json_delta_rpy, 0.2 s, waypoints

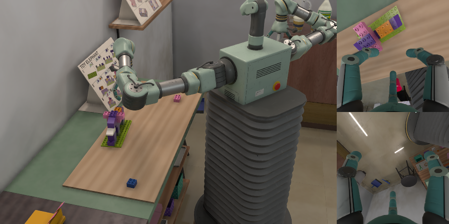R 260 -428 239, 0 0 -100, 37 93 0, 142, tips 0 -82 147, 71 41 147, -71 41 147. L 317 488 201, 0 0 -100, 75 -67 0, 70, tips 0 42 144, 37 -21 145, -38 -21 145. Base. Camera -1092 1177 1056, 72 -46 -52, -55 -83 -3

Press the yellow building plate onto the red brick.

{"right": {"position": {"x": 0.2, "y": 0.0, "z": -0.1}, "rotation": {"roll": 0.0, "pitch": 0.1, "yaw": 0.0}}, "left": {"position": {"x": -29.9, "y": -25.4, "z": 4.8}, "rotation": {"roll": -0.3, "pitch": 0.4, "yaw": 0.0}, "grip": 0.53, "thumb": {"thumb_x": 0.0, "thumb_y": 4.1, "thumb_z": 2.4}, "index": {"index_x": 1.9, "index_y": -1.8, "index_z": 1.7}, "middle": {"middle_x": -1.8, "middle_y": -1.5, "middle_z": 1.6}}}
